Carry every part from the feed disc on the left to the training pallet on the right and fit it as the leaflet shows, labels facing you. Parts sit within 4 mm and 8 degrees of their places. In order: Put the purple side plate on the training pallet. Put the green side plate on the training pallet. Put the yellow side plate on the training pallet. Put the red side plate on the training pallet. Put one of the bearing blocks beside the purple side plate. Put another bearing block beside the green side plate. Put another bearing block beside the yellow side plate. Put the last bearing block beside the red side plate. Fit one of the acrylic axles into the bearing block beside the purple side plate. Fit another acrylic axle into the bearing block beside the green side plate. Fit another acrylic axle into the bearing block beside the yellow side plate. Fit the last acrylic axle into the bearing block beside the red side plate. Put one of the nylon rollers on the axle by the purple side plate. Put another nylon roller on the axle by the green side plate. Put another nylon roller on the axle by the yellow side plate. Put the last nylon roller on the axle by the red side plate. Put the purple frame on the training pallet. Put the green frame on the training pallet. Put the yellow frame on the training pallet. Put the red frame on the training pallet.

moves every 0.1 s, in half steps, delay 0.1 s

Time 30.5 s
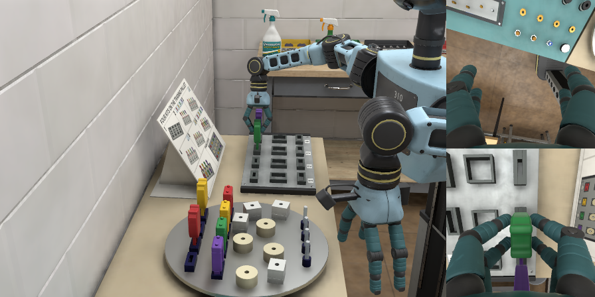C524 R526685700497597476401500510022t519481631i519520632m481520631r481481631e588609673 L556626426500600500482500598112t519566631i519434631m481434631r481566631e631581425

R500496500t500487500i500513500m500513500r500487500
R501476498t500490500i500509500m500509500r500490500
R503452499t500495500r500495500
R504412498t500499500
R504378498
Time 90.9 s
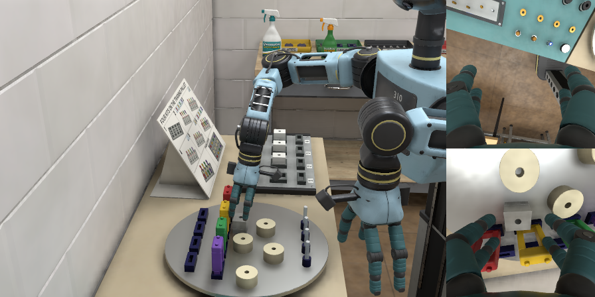C524 R508688566484598492483489402063t519460631i519540631m481540631r481460631e539613641 L555626425500600501482500598112t519566631i519434631m481434631r481566631e631582425

R502498504
hold
hold
R501500503
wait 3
R501514503t500505500i500495500m500495500r500505500
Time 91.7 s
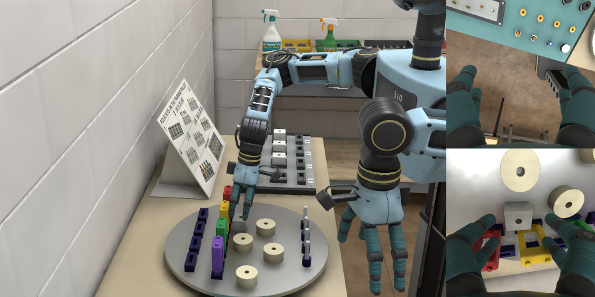C524 R508688566484598492483489402063t519460631i519540631m481540631r481460631e539613641 L555626425500600500482500598112t519566631i519434631m481434631r481566631e631582425

R501530503
R501540503t500505500i500495500m500495500r500505500
R503540502t500505500i500495500m500495500r500505500
R503532502t500505500i500495500m500495500r500505500
R503524502t500505500i500495500m500495500r500505500
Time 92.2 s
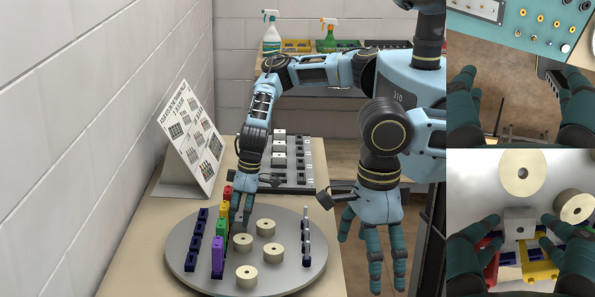C524 R508694566485598492483490402050t519467631i519534631m481534631r481466631e539616640 L555626425500600500482500598112t519566631i519434631m481434631r481566631e631582425

Rt500505500i500495500m500495500r500505500
R502506501t500505500i500495500m500495500r500505500
Rt500505500i500495500m500495500r500505500
Rt500501500i500498500m500499500r500501500
Rt500505499i500491498m500491498r500509498
Rt500511497i500483495m500483496r500516496
R502484501t500514496i500479493m500479494r500521494
